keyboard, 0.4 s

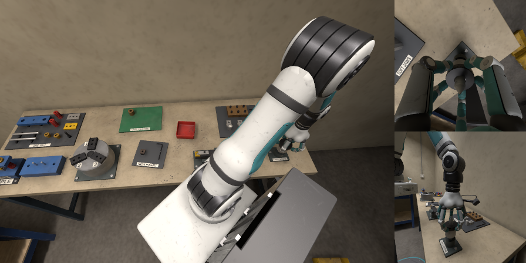R 419 729 430, 0 100 0, -10 0 -99, 57, tips 0 -36 146, 31 -17 146, 27 24 146, -18 32 146, -36 -6 146. Camera 842, 0 82 57, 100 0 0

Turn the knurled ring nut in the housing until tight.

> r20 w1 z17 thumb 0 -12 1 index 14 0 1 middle 4 12 1 ring -8 7 1 little -11 -7 1
